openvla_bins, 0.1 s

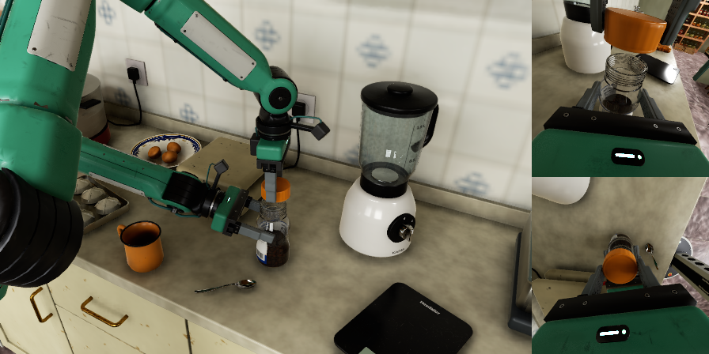R 18 20 892, 1 85 53, -20 52 -83, 60. L 14 104 944, 94 34 -3, -22 53 -82, 72. Camera 689, 0 -84 -54

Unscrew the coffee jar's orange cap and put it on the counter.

136 130 120 128 133 131 116 128 128 128 127 128 129 254
